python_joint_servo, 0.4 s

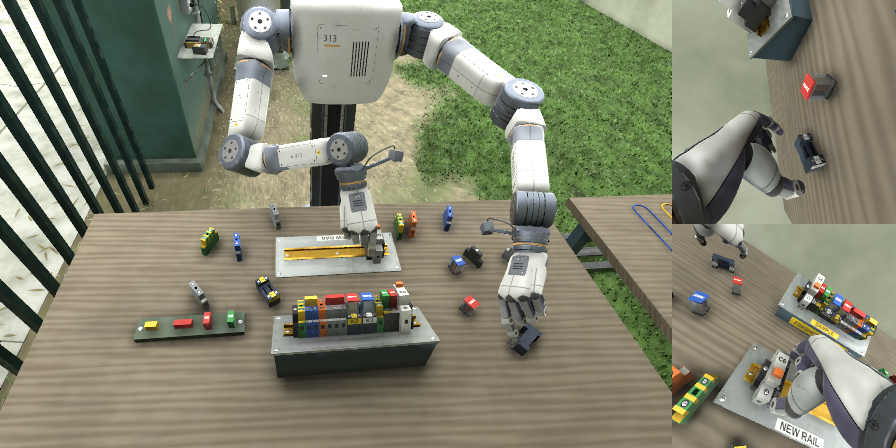R joints 48 12 -50 98 21 -88 57, 593 11 44, 0 18 -98, 100 1 0, 35, tips 15 11 124, 14 78 125, 6 45 63, -10 42 56, -22 41 51. L joints 80 32 -89 51 75 -26 -44, 830 286 59, 58 39 -72, -56 83 -1, 54, tips 15 1 124, 15 -93 125, 6 -44 74, -10 -40 66, -22 -39 60. Torso joints 665. Base. Camera 1140 -158 693, -68 11 -72, 10 99 5
right.servo_j([0.838, 0.217, -0.874, 1.703, 0.372, -1.539, 0.989])
right.gripper.move(0.035)
right.move_thumb(0.015, 0.011, 0.124)
right.move_index(0.014, 0.078, 0.125)
right.move_middle(0.006, 0.045, 0.063)
right.move_ring(-0.010, 0.042, 0.056)
right.move_little(-0.022, 0.041, 0.051)
left.servo_j([1.390, 0.561, -1.558, 0.893, 1.309, -0.457, -0.774])
left.gripper.move(0.054)
left.move_thumb(0.015, 0.001, 0.124)
left.move_index(0.015, -0.093, 0.125)
left.move_middle(0.006, -0.044, 0.074)
left.move_ring(-0.010, -0.040, 0.066)
left.move_little(-0.022, -0.039, 0.060)
torso.move(0.665)
base.move(0.000, 0.000, 0.000)

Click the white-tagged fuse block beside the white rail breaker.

right.servo_j([0.817, 0.220, -0.884, 1.682, 0.362, -1.497, 0.981])
right.gripper.move(0.020)
right.move_thumb(0.018, 0.055, 0.111)
right.move_index(0.020, 0.035, 0.109)
right.move_ring(-0.011, 0.043, 0.056)
right.move_little(-0.021, 0.041, 0.051)
left.servo_j([1.386, 0.551, -1.553, 0.871, 1.331, -0.456, -0.802])
left.move_index(0.016, -0.094, 0.125)
